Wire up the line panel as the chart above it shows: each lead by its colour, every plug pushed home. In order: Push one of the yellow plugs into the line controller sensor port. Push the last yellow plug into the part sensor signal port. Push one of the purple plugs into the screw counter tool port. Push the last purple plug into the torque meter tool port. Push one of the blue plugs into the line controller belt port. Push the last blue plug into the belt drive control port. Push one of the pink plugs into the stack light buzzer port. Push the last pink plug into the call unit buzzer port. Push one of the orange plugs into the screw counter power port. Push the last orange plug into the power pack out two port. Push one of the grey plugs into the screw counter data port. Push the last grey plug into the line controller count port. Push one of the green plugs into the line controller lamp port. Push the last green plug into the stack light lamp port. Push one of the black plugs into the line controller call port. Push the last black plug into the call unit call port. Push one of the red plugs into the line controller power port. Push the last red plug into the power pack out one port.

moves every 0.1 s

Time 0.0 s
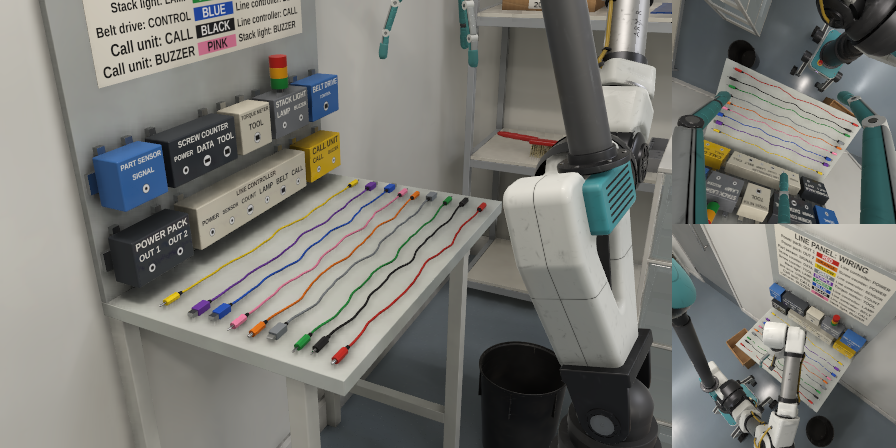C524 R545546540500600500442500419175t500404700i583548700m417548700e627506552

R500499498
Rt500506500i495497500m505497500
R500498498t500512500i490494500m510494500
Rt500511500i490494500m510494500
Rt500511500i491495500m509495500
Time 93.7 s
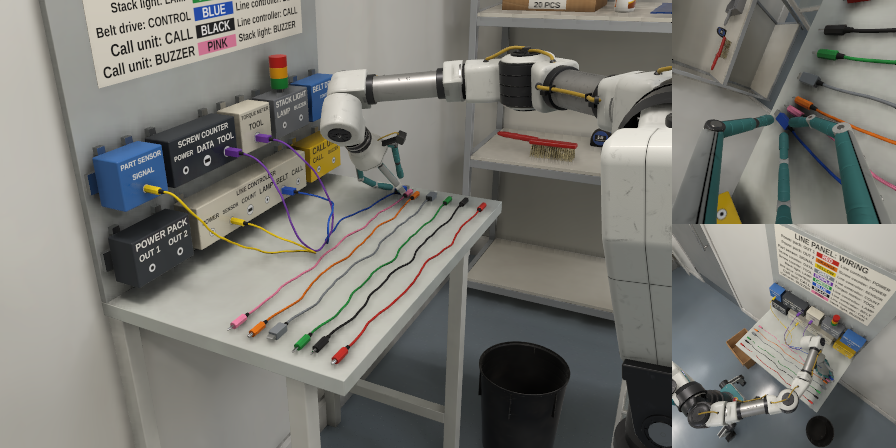C524 R532635614542571557458571443024t500476700i513507699m487507699e588562553

R502511501
hold
R500503498i501501501
R500502499i501503502m500504501
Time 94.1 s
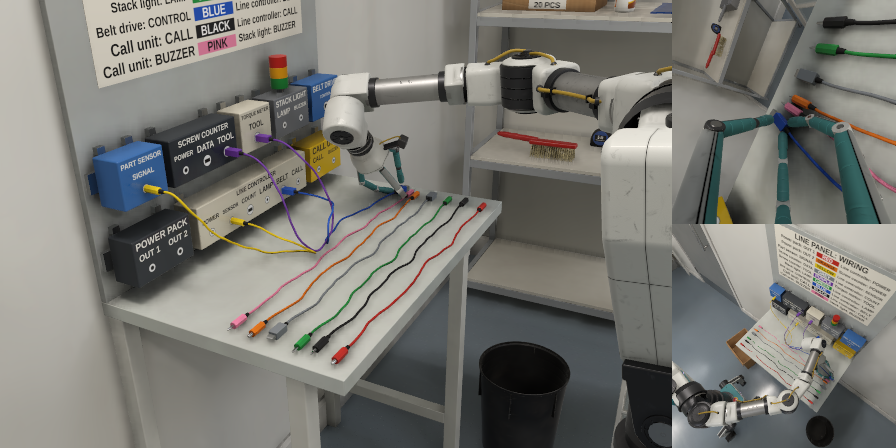C524 R532638614541572556457569442022t500476700i513505699m487505699e588564553

Ri502506503m500506502
Ri502508503m499508502
Ri503510503m499511502
Ri481493493m520494493
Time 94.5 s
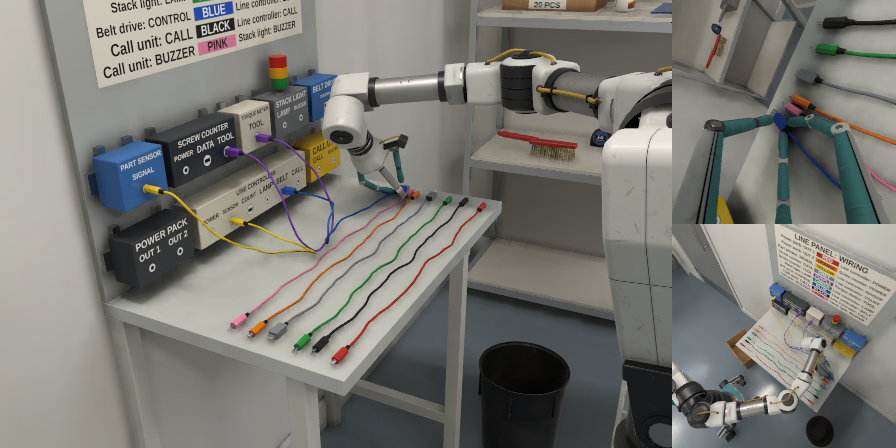C524 R532637614541572556457569442023t500476700i513506700m487506700e588564553

hold
Ri486495495m513494495
Ri487501496m510501497
hold
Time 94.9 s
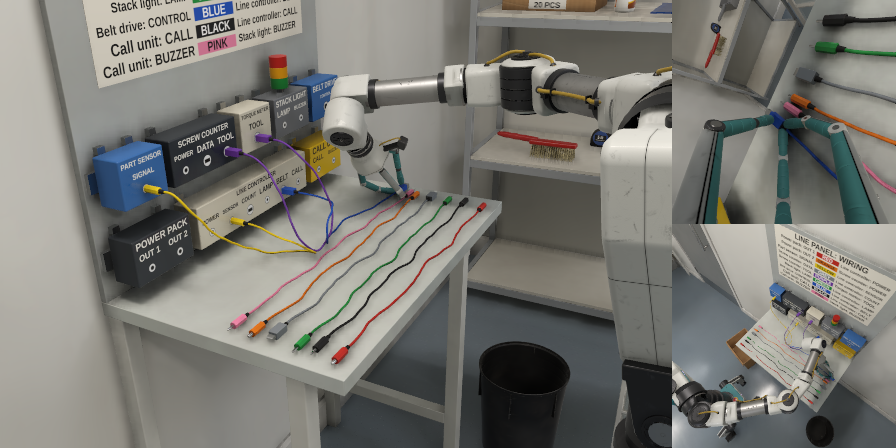C524 R532638614541572556457569442014t500476700i508502698m493503697e588564553

hold
hold
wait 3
R500493499
R500485498
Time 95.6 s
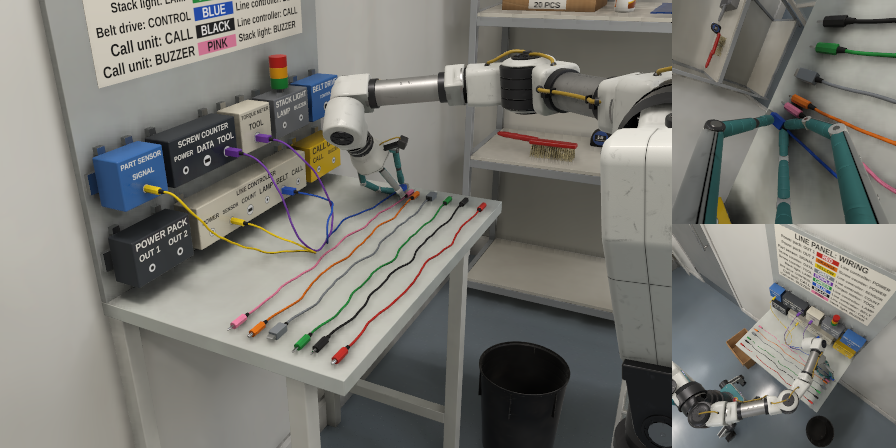C524 R532638614541572556458569442015t500476700i507504698m493504698e588564553

R498475497499498501500
R495467494498496501500
R490460491497492502500
R487456489496489502500
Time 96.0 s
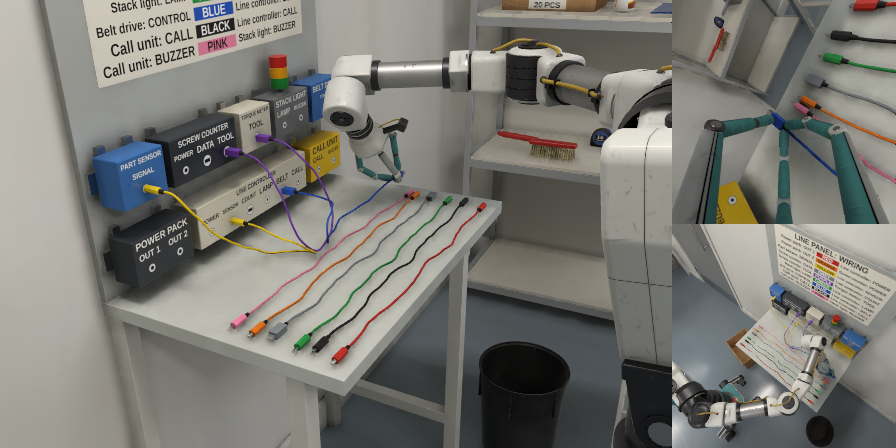C524 R530627613536574556460567438015t500476700i507504698m492504698e590559554

R488456489497484502500
R491460491498480501500
R495466494499477501500
R498471496499476500500
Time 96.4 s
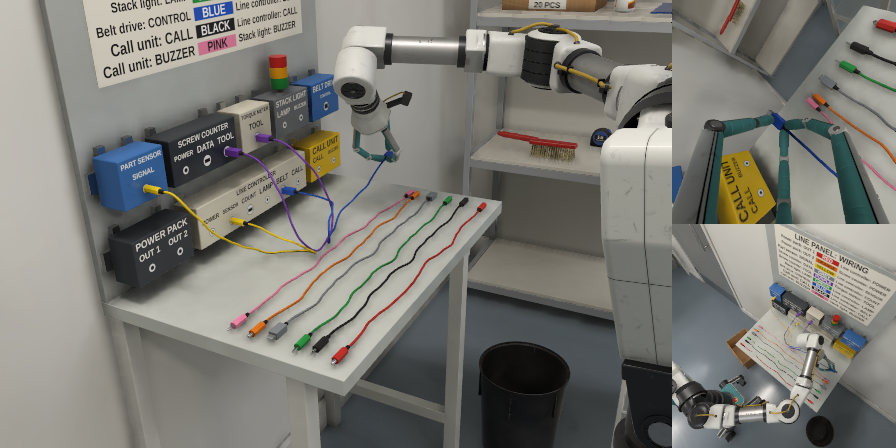C524 R526615610522576561475565428015t500476700i507504698m492504698e598553556

R500475497500476500500
R501477498501476500500
R502479498501477500500e537492501
R503480499501476500500
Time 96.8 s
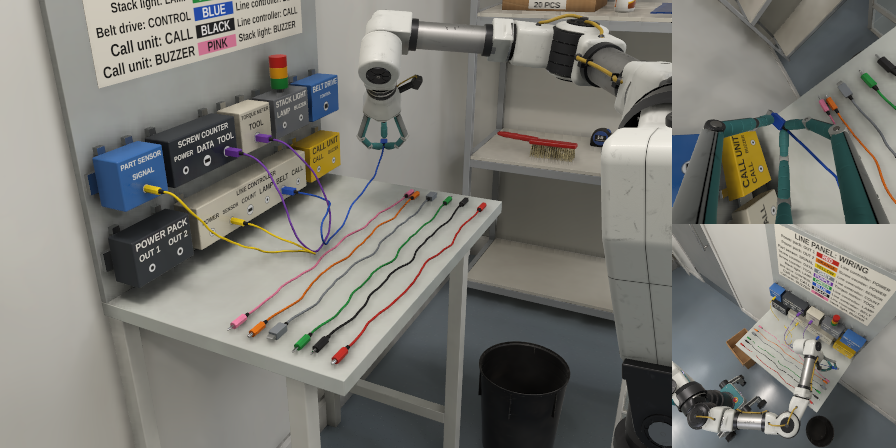C524 R525608611504576565495565424015t500476700i507504698m492504698e610551558

R504480500501476500500
R504481500501476500500
R503481501501476500500
R503481501501476500500
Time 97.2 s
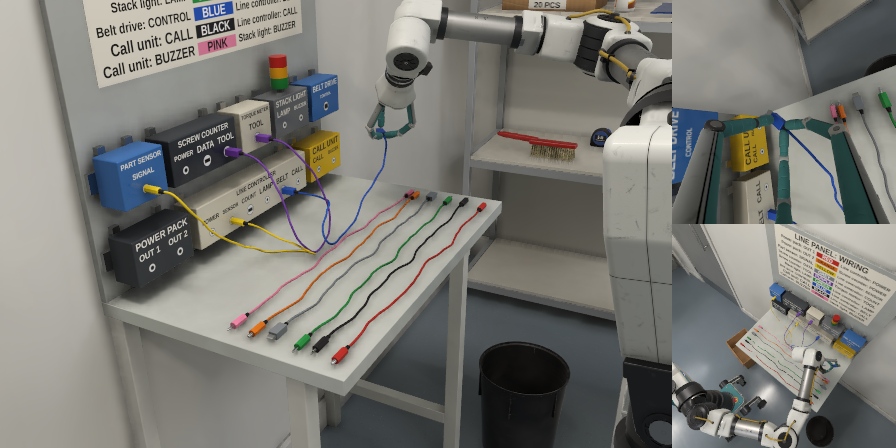C524 R525602611486575565517566427015t500476700i507504698m492504698e623549558

R504481502501476501500
R504480503501476501500
R504480504501476501500
R504480504501476501500
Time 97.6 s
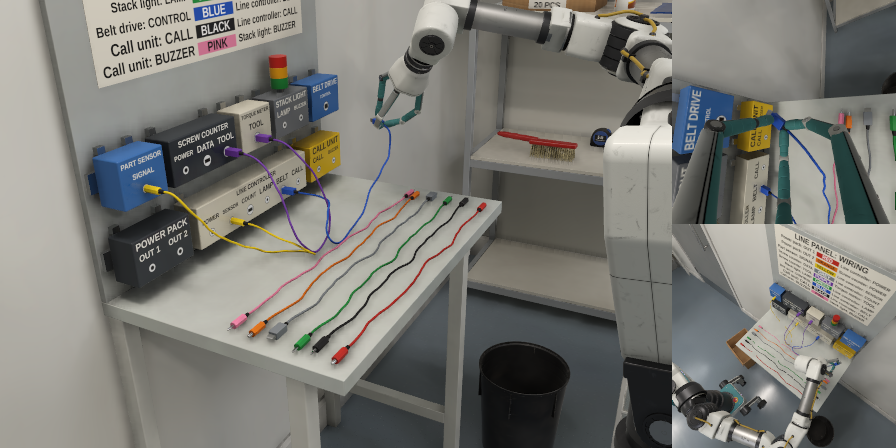C524 R525596612468574559536567435015t500476700i507504698m492504698e634550556

R503481505502476501500
R502482505501476501500
R499483507501476501500
R494484509500476501500
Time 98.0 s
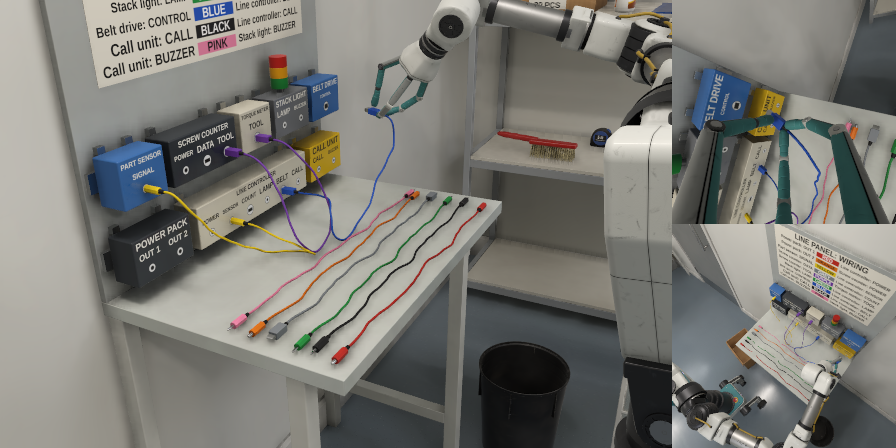C524 R524590614453574548552568448015t500476700i507504698m492505698e642551555

R485489514499476499500
R475493519497478497500
R468498522497483497500
R466501521498489497500
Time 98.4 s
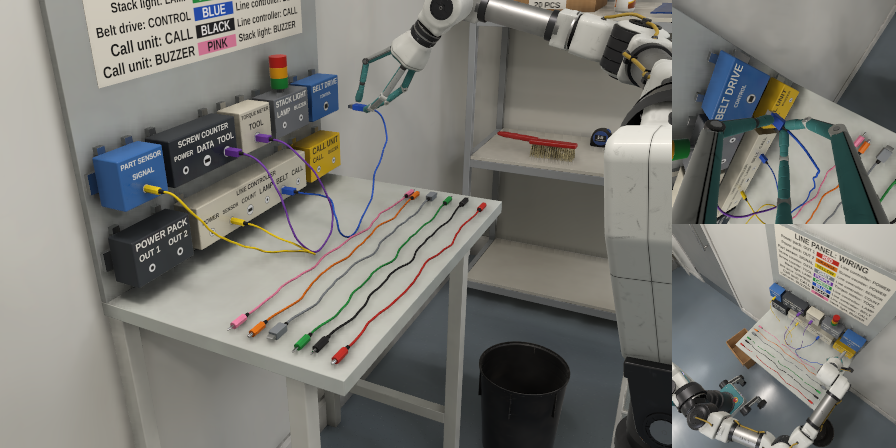C524 R515589620446577534565564459015t500476700i507504698m492505698e635552556

R471501517e462498507
R477500512e472497504
R486499507
hold
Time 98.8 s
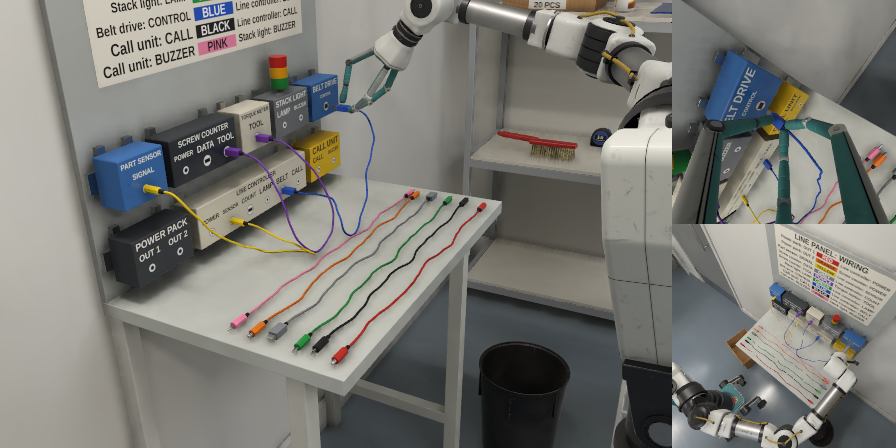C524 R508590624445578532567563461015t500476700i507504698m492505698e625550558

hold
hold
hold
R497499501500500499500
R493498503499500499500
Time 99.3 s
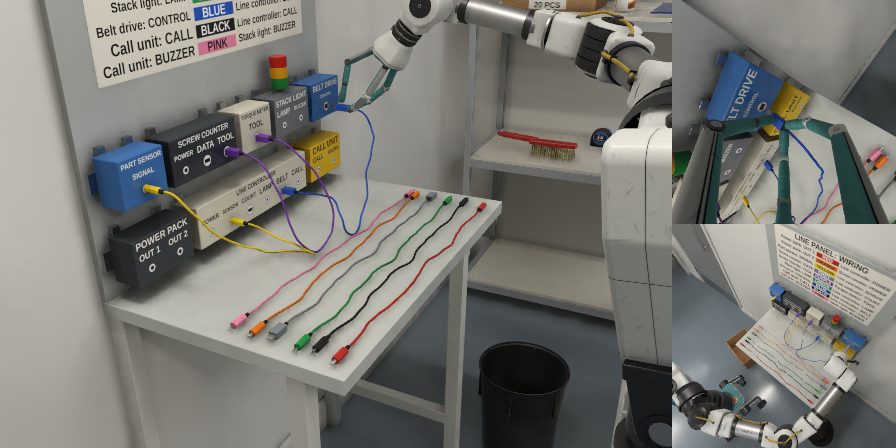C524 R507590624445577532567563461015t500476700i507504698m492505698e624550558

R491498504
R491498504
R493498503
R494498502
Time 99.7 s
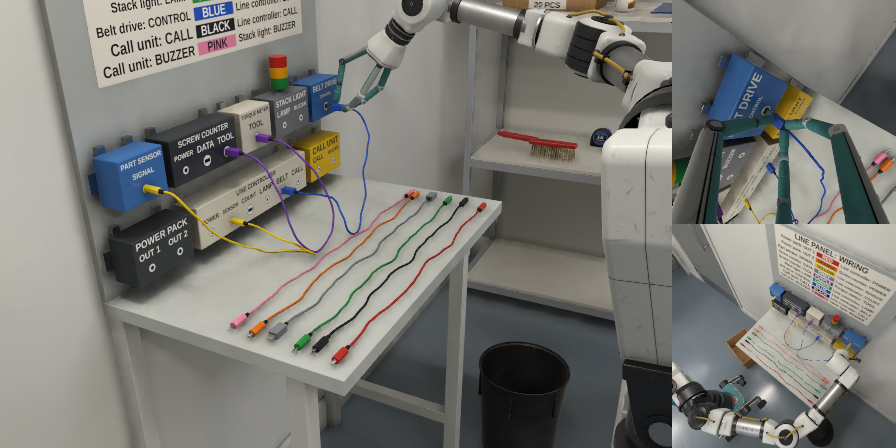C524 R504590626446578531567562460015t500476700i507504698m492505698e619550558

R494498502
R493497501
hold
R497497500
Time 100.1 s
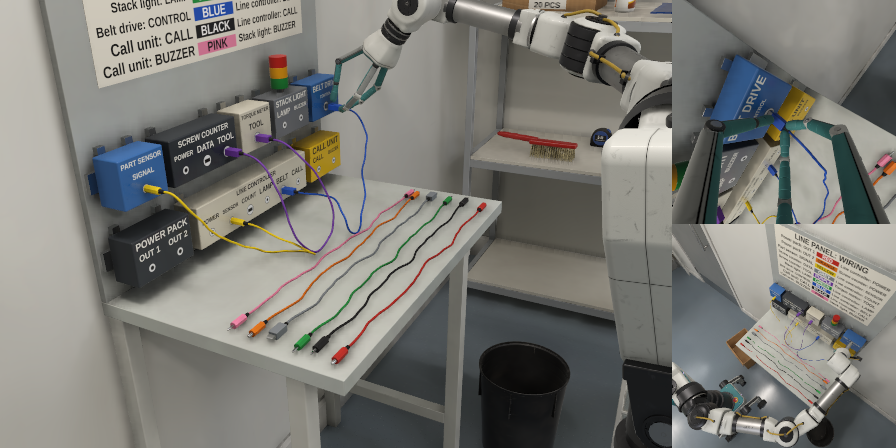C524 R502590627446578531567562460017t500476700i507506698m492507698e617550558

R498497499500500500500
hold
hold
R499498499
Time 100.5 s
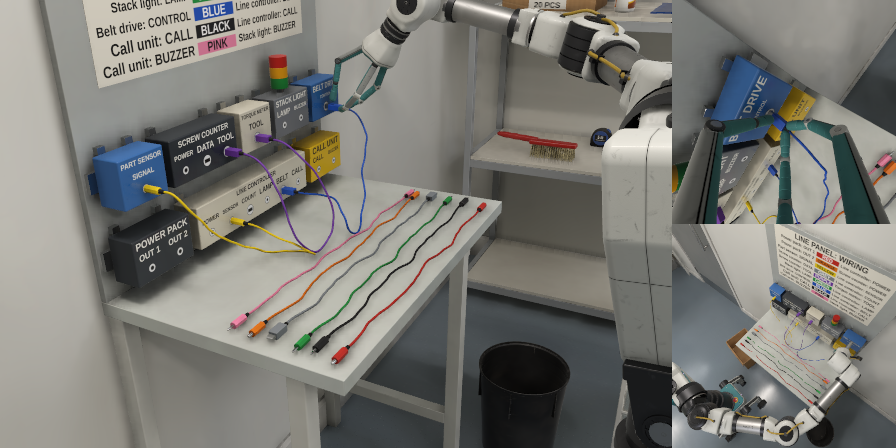C524 R502590627446579531568562460017t500476700i507507698m492507698e616549558

R498498500502500503500
R495497501505500508500
R493496501507500510500
R493495502506500510500
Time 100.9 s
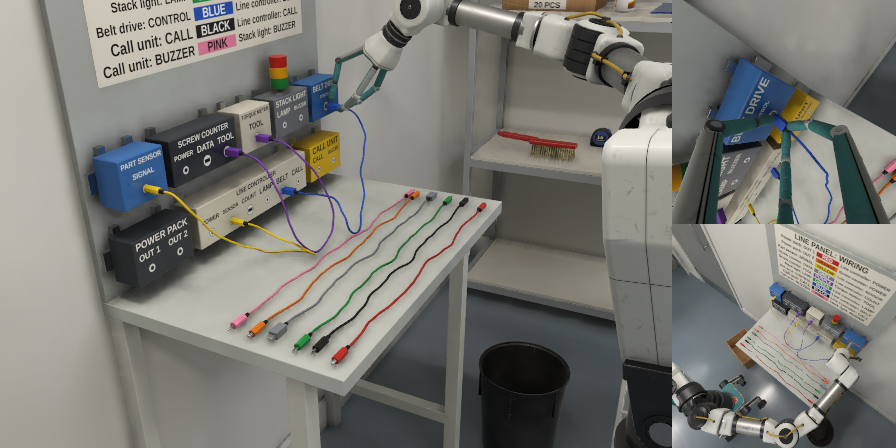C524 R501589627442574534564567462019t500476700i507509698m492509699e619551558

R492494502505500508500
R490494503
R488494503
R487495503i488490495m512490495
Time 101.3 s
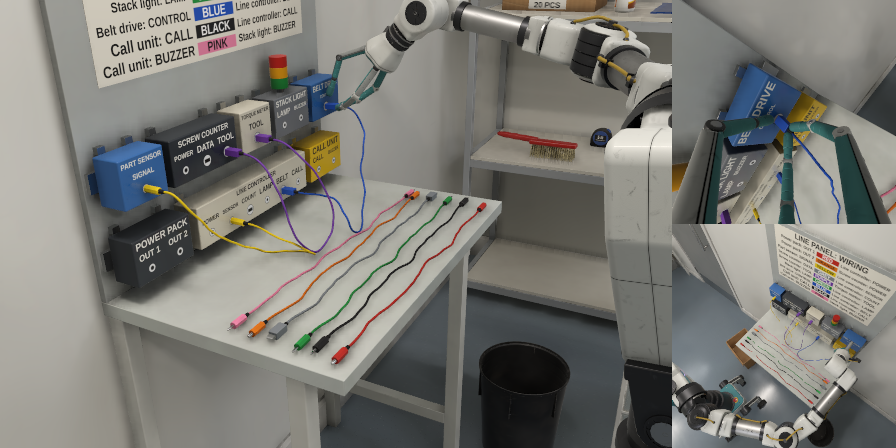C524 R499588628438569536559572464024t500476700i507513699m491513699e621552558

R489495502
hold
Ri487488495
hold
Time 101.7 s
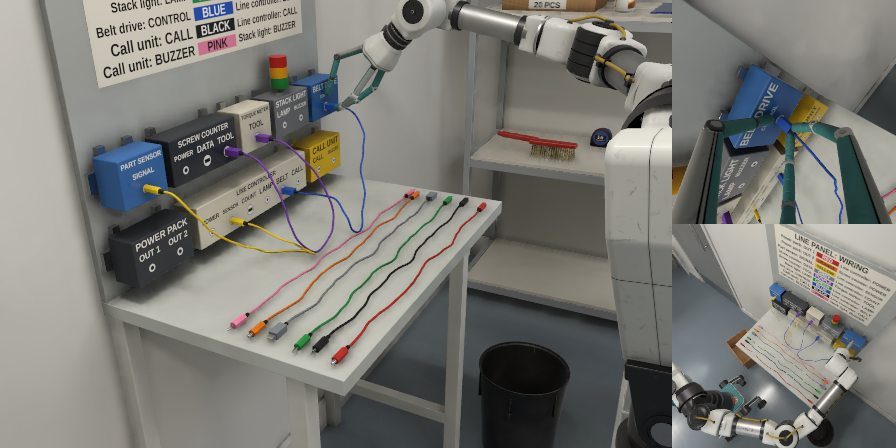C524 R499587629438570536560572464028t500476700i508516699m491516699e619552558

hold
R496500499t500505500i506492501m495492501
R500502497
R503504496t500505500
R506504495t500501500i503493500m498493500
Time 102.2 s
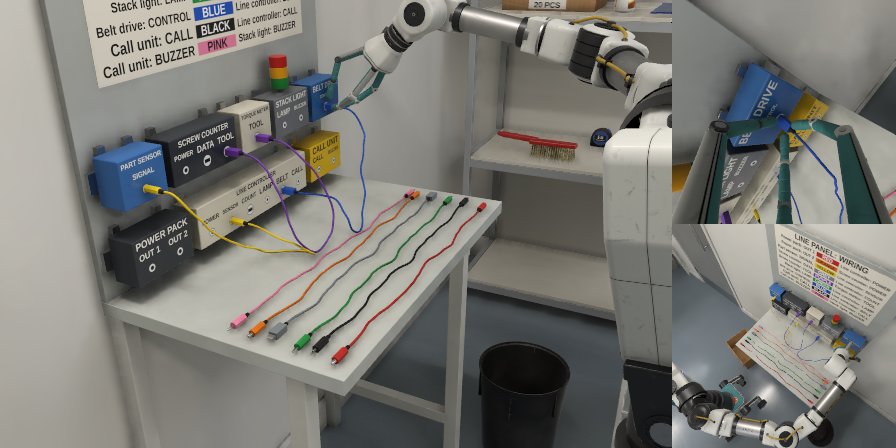C524 R499588628437569536559573465022t500482700i511512699m486509700e621553558

R507504495t500505498i496491498m507495497
R507500495t500506498i493492498m509494497
R507493495t500506498i493494497m507496497
R507484494t500504499i494496498m506497498
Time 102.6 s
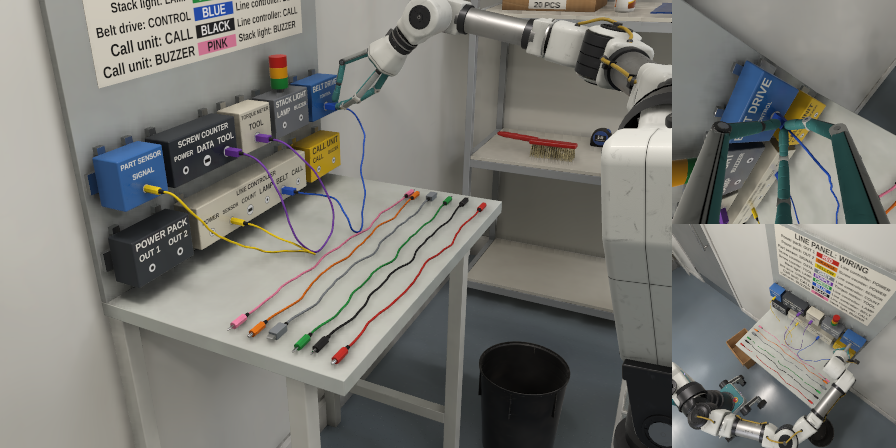C524 R501588627437568537559573465004t500488697i506503697m494503697e624553558

R513478490t500497502i507505503m493505503
R521475485500499500500i508505503m492505503
R533475479501497501500
R541476472501495502500
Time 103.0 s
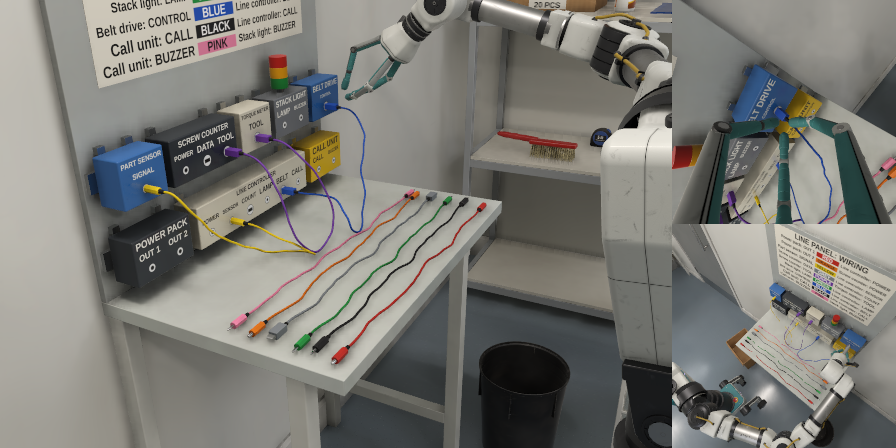C524 R509581623436568536559574467018t500485699i513508699m487508699e631552557

R547482464502491502500
R548487456502488503500
R543496448501485502500
R535501441500484501500
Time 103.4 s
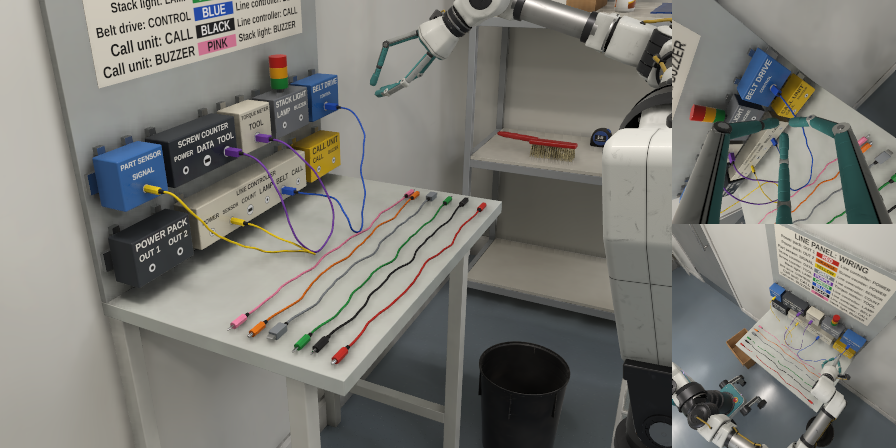C524 R525577609429565529560576476018t500485699i513508700m487508699e651554552

R522506436500482500500
R511509433499482500500
R499510432499481500500
R489510433499481499500
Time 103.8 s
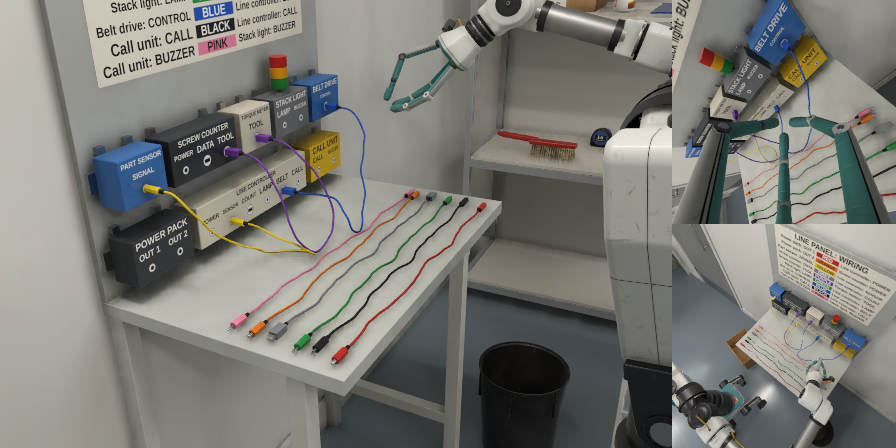C524 R529580589426565516563576487018t500485699i513508700m487508699e663556547

R480510434499481499500
R475509436499481499500
R471508437499482499500
R469508438499482499500e482499511
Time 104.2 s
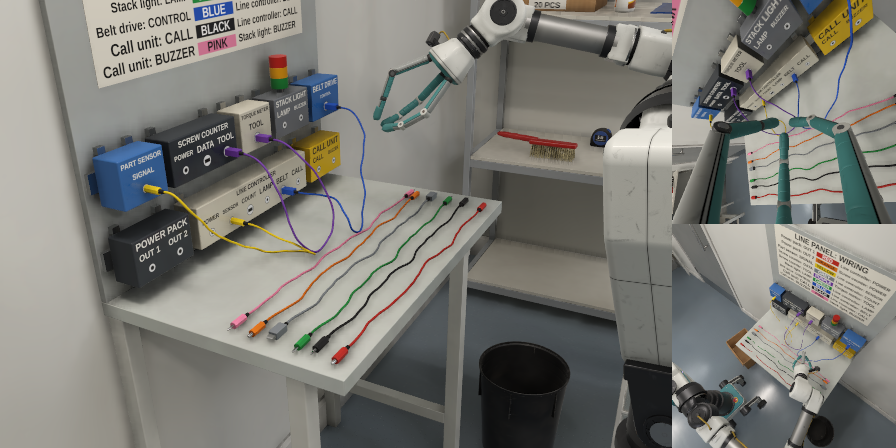C524 R521584564425566498566575502018t500485699i513508700m487508699e661557548

R466508438499482500500e477498512
R465507440500483500500
R464507440500483499500
R463507441500483499500
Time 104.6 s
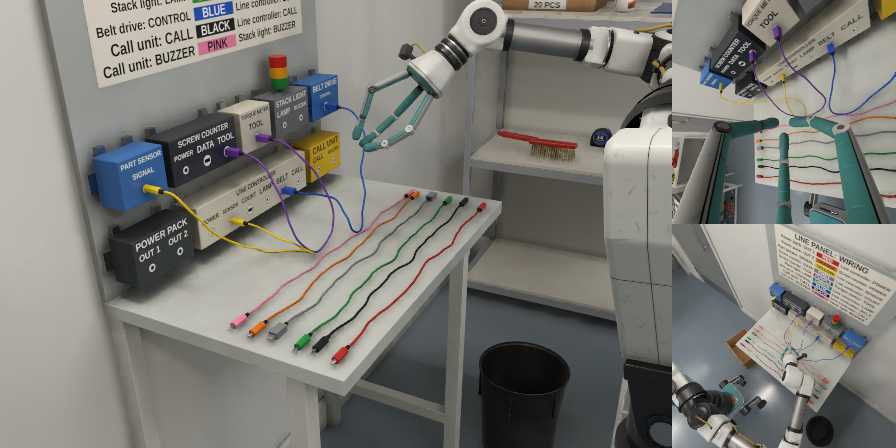C524 R512586545427566485565575513018t500485699i513508700m487508699e652556552

R462508441500483499500
R461509442500483500500
R461510442500483500500e453502512
R460511442500483500500e449503511
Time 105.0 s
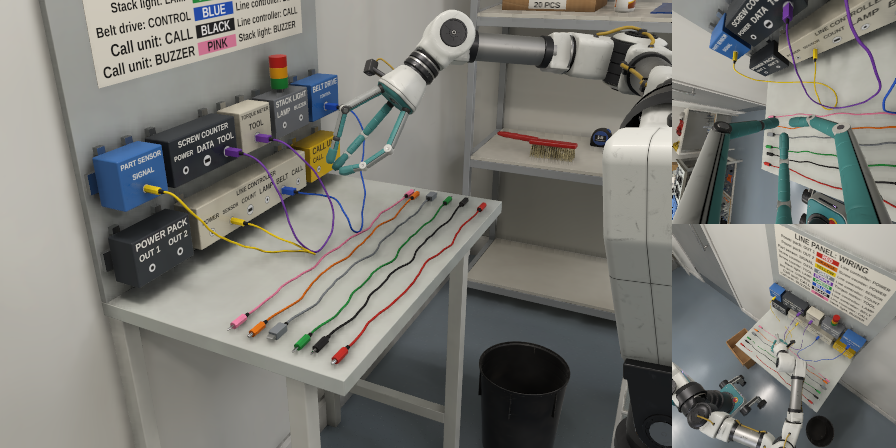C524 R498590522433567469561574527018t500485699i513508700m487508699e636557557

R460512443500483500500e447504509
R460514444500483500500e442506506
R459516446500483500500
R458520446500482500500
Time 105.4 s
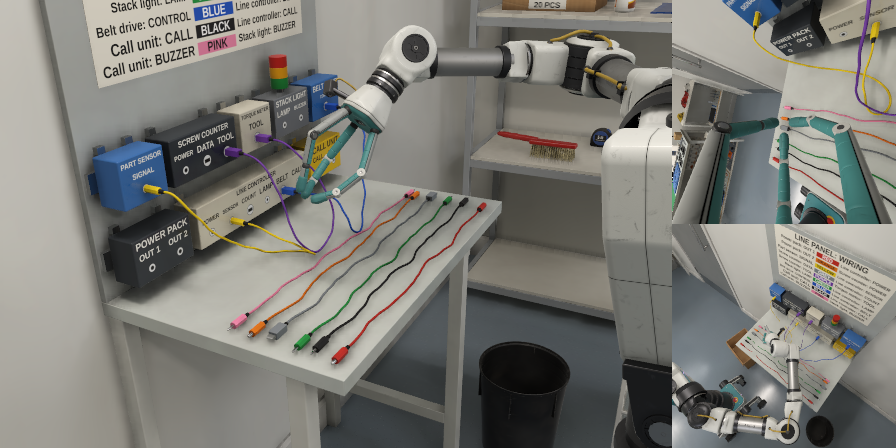C524 R486595503441567456555574539018t500485699i513508700m487508699e616557558

R458526450500482500500
R457533455501483500500
R457540463501483500500
R458546471500483501500
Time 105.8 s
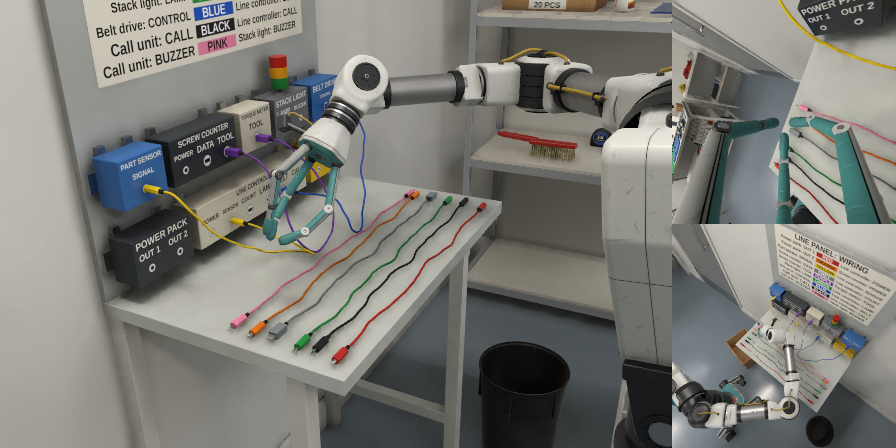C524 R472607487452568445546573550018t500485699i513508700m487508699e594564555

R461550483499484501500e452536483
R466552494498486503500e461538482
R475548503498489503500
R483543508498492503500
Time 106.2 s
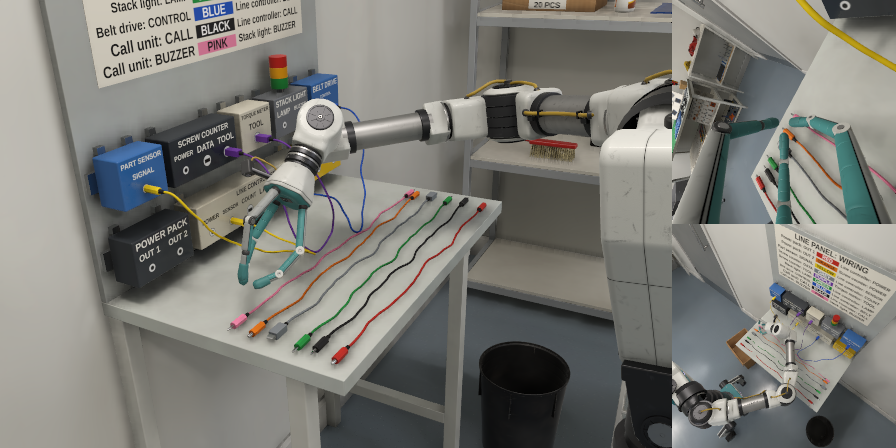C524 R462624484460566436536575555018t500485699i513508700m487508699e580576549

R491534508
R497527506499498502500
R501517504
hold
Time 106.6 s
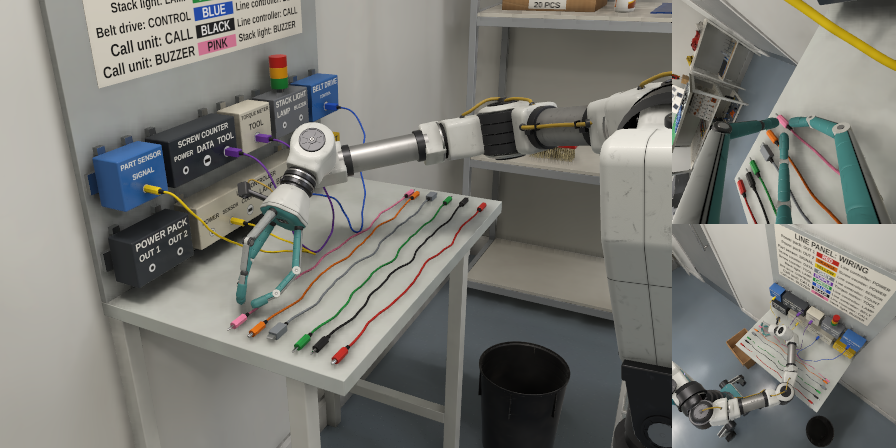C524 R461633487461564434533577555018t500485699i513508700m487508699e578583546

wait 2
R500499498
hold
R499499496
R498499491501499500500
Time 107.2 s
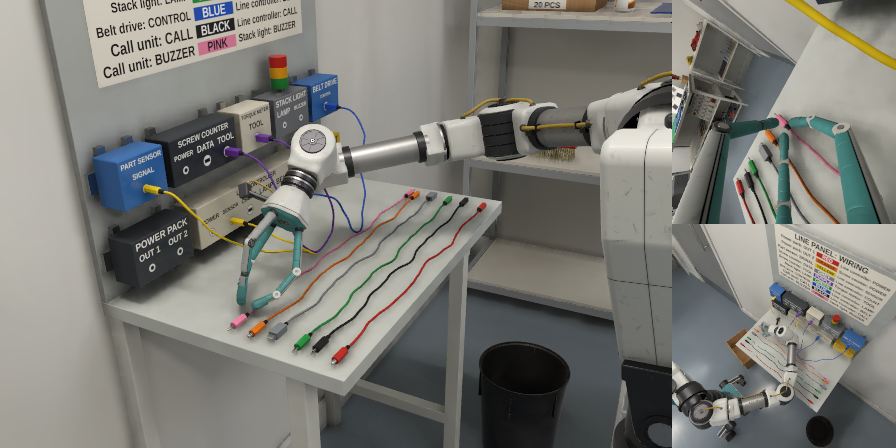C524 R461633487461564434533577555018t500485699i513508700m487508699e578584546

R497502488
R497507488
R498512491500499500500
R499513495
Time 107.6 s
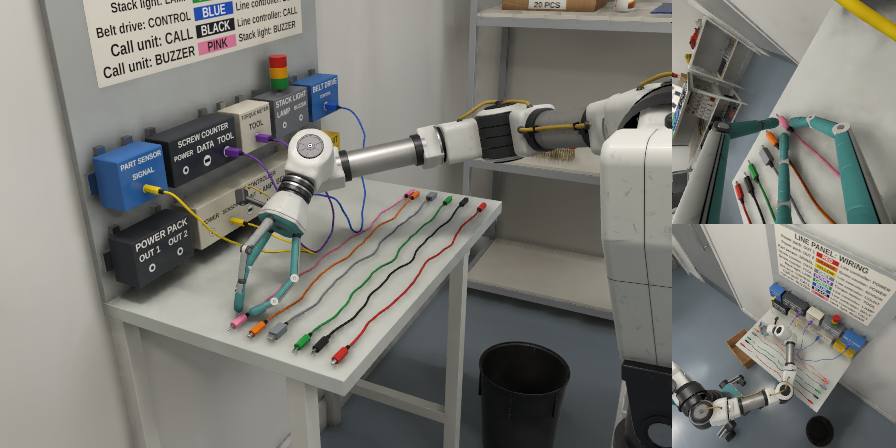C524 R460635484461564434532577556018t500485699i513508700m487508699e576585545

R500510497
hold
hold
hold
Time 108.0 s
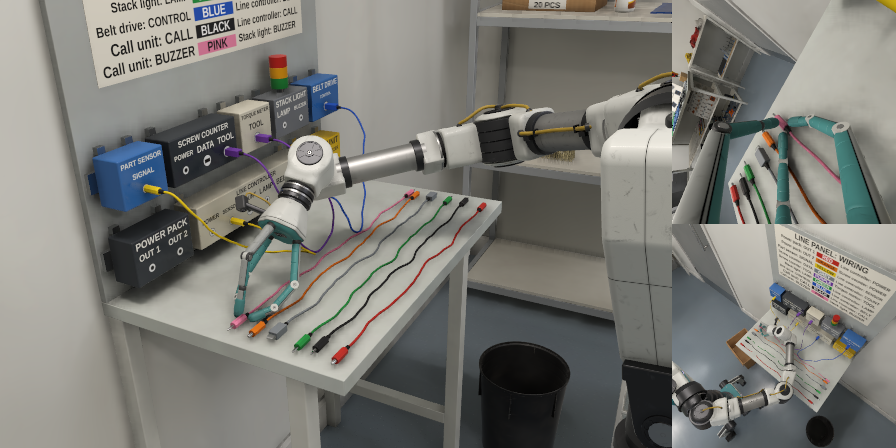C524 R460637483461564433532577555017t500485699i513506699m487506699e576586544

Rt500491500i487494497m513494497
Ri482492493m518492493
Ri486494494m514494494
Ri489498495m511499495
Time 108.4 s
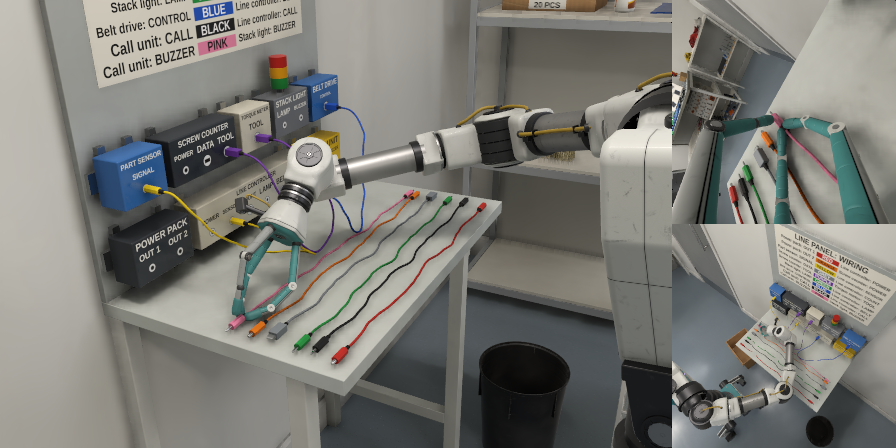C524 R460638483462564434532577556013t500476699i507500697m493500697e576586544

Ri490501497m510501497
hold
Ri490499497
hold
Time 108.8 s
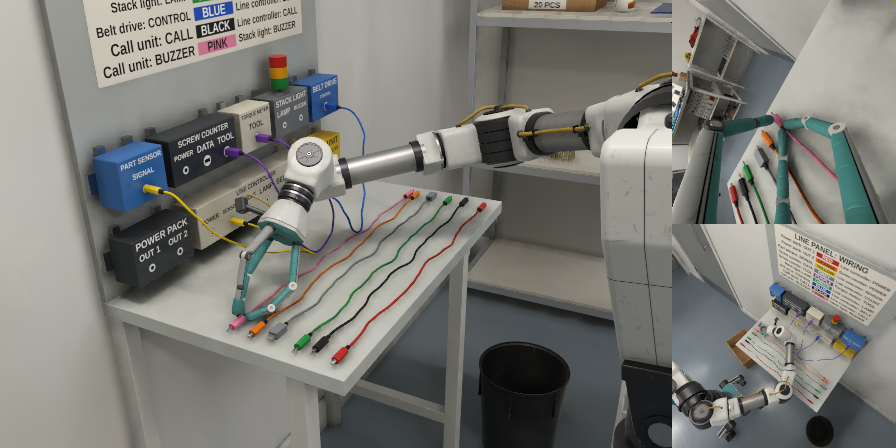C524 R460638483462564434532577556014t500476699i508502697m493502697e576586544

hold
R500492499
R501485499
R505476499500502500500
